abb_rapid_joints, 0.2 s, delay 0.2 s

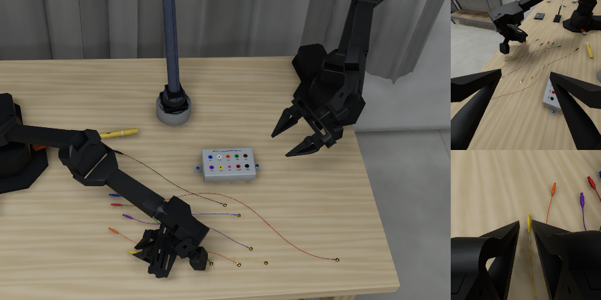R joints 42 60 41 -14 120 -25, 423 -198 24, -35 -58 -74, -89 45 6, 17. L joints 28 -15 126 67 46 84, 328 179 217, 18 -84 -52, -98 -16 -9, 66. Camera 1126 -338 1402, -55 25 -80, 30 95 9
T_ROB_R: MoveAbsJ [42.0,59.6,40.8,-13.5,120.2,-24.7], vmax, fine, tool0;
T_ROB_R: g_MoveTo 17.0;
T_ROB_L: MoveAbsJ [27.5,-14.6,126.2,66.7,45.8,83.6], vmax, fine, tool0;
T_ROB_L: g_MoveTo 66.0;

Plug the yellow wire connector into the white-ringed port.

T_ROB_R: MoveAbsJ [42.0,59.7,42.1,-13.2,118.3,-24.2], vmax, fine, tool0;
